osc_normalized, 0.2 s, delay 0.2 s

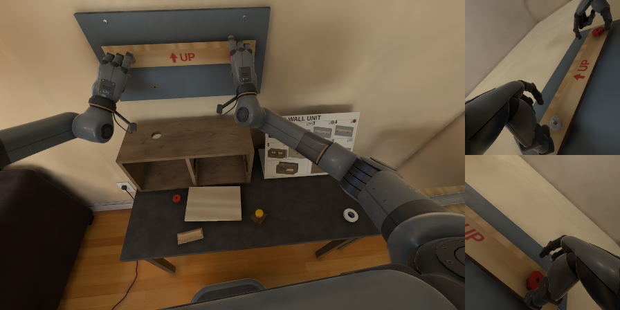R 755 -119 534, 100 -5 0, 1 6 100, 49, tips 21 1 123, 27 89 125, 6 44 75, -13 40 67. L 752 225 521, 100 -6 0, 3 50 -87, 25, tips 17 -18 107, 27 -75 109, 6 -44 74, -13 -40 67. Base. Head -9 52. Camera 123 -14 810, 61 -9 -78, -15 -99 0

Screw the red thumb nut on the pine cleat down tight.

[0.001, 0.011, 0.003, 0.003, 0.000, 0.004, 0.04, 0.000, 0.000, 0.000, 0.000, 0.000, 0.000, 0.000, 0.000, 0.000, 0.000, 0.000, 0.000, -0.005, 0.013, -0.002, 0.000, 0.000, 0.000, 0.47, 0.000, 0.000, 0.000, 0.000, 0.000, 0.000, 0.000, 0.000, 0.000, 0.000, 0.000, 0.000, 0.000, 0.000, 0.000, 0.000, 0.000]
